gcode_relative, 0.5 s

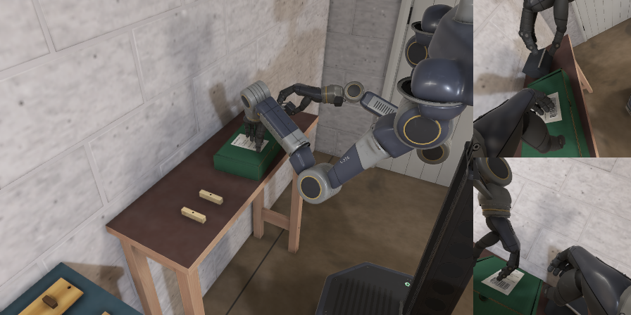R 488 -144 156, 65 25 -72, 74 -2 67, 26, tips 15 26 124, 21 67 125, 3 67 125, -13 68 121, -27 69 110. L 524 5 90, 1 14 -99, -31 94 13, 57, tips 15 -11 125, 21 -84 125, 4 -82 125, -12 -83 122, -28 -85 109. Base. Camera 148 944 767, 36 -73 -58, -91 -42 -4

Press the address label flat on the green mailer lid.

T1 G91 G1 X-0.1 Y0.5 Z0.7 A0.0 B0.0 C0.0 S26.2
T2 G91 G1 X3.6 Y65.3 Z53.7 A-5.1 B0.0 C8.9 S56.2
T2 M100 (index) -0.1 1.0 -0.8
